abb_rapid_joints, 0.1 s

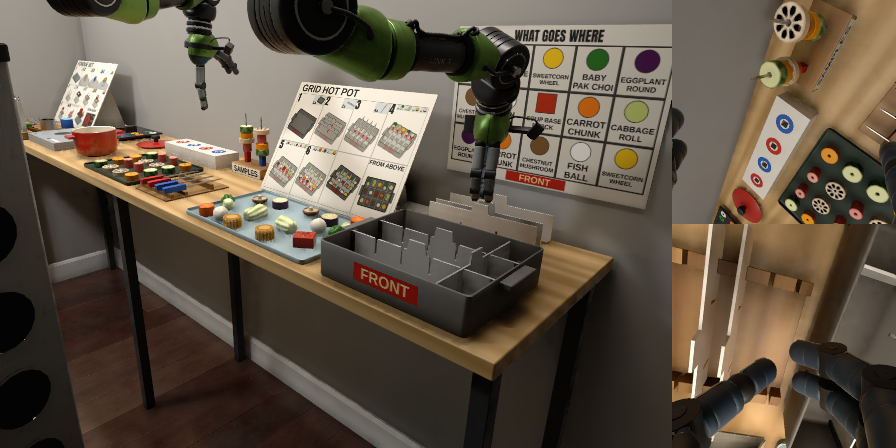R joints 30 14 73 23 -59 138, 540 -446 119, -8 -1 -100, -99 -10 8, 9, tips 0 -14 145, 12 12 146, -12 12 147. L joints 5 30 70 -4 -108 -1, 705 293 252, 53 10 -84, -84 -5 -54, 126, tips 0 75 145, 12 -74 147, -12 -74 147. Torso joints 816. Base. Camera -344 -616 369, 83 44 -35, 47 -88 1
T_ROB_R: MoveAbsJ [29.7,13.7,73.5,23.2,-58.9,137.5], vmax, fine, tool0;
T_ROB_R: g_MoveTo 9.0;
T_ROB_R: Set_thumb [0.0,-13.8,145.0];
T_ROB_R: Set_index [11.5,12.3,146.5];
T_ROB_R: Set_middle [-11.5,12.2,146.6];
T_ROB_L: MoveAbsJ [5.5,30.2,70.4,-3.5,-107.8,-0.9], vmax, fine, tool0;
T_ROB_L: g_MoveTo 126.1;
T_ROB_L: Set_thumb [0.0,75.2,145.4];
T_ROB_L: Set_index [11.5,-74.1,146.5];
T_ROB_L: Set_middle [-11.5,-74.1,146.5];
Set_torso [816.2];
Set_base [0.0,0.0,0.0];

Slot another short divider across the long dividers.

T_ROB_R: MoveAbsJ [25.9,17.2,68.5,14.0,-51.8,155.9], vmax, fine, tool0;
T_ROB_R: Set_thumb [0.0,-14.1,145.1];
T_ROB_R: Set_index [11.5,11.9,146.4];
T_ROB_R: Set_middle [-11.5,11.8,146.4];
Set_base [-0.1,0.0,0.0];
